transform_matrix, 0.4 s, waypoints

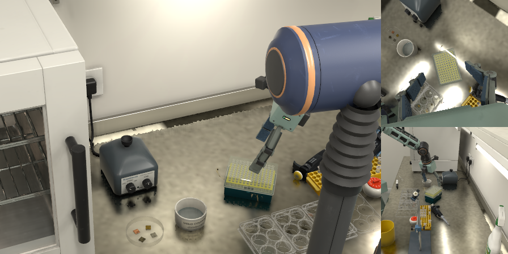R 400 347 126, -4 34 -94, 99 14 1, 115. Camera -804 128 1068, 77 25 -59, 35 -94 5
matrix: -0.136 0.990 -0.043 0.400 0.930 0.142 0.338 0.347 0.341 0.006 -0.940 0.126; gripper: 0.115

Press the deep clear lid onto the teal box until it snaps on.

matrix: -0.135 0.990 -0.047 0.391 0.930 0.143 0.337 0.324 0.340 0.002 -0.940 0.162
